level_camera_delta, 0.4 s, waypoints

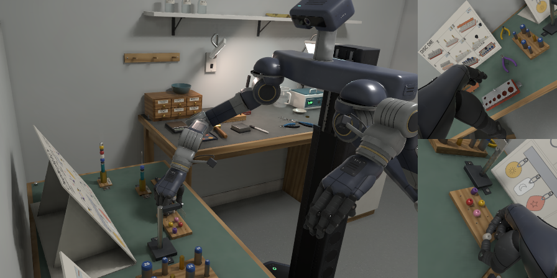R -87 609 914, 0 100 0, -53 0 -85, 3, tips 18 33 106, 18 58 108, 7 43 73, -10 40 65, -21 39 59. L 268 385 584, 0 100 0, 88 0 48, 96, tips 15 12 123, 21 -106 124, 4 -106 125, -13 -107 122, -28 -104 102. Base. Camera 617, 2 36 93, 100 -5 0

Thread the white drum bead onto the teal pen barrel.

R500500500500500500497t501504498i501496499m500500495r500500495l501501496 L500500500500500500500 B500500500
